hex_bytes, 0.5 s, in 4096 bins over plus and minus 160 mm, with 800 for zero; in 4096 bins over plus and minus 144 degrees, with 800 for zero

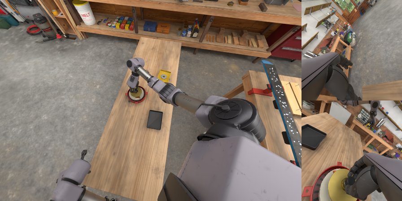R -125 731 432, 0 100 0, -49 0 -87, 20, tips 14 29 124, 22 64 125, 5 66 125, -12 42 56, -28 40 51. L -405 672 -144, -4 97 -23, 97 9 21, 96, tips 15 12 123, 26 -105 124, 5 -106 125, -16 -106 122, -40 -102 103. Base. Camera 831, 0 91 41, 100 0 0

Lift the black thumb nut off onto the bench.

7FF8007DA800800800F16800800800800800800800800800800800800800800800800800800800800800000800800800800800800800800800800800800800800800800800800
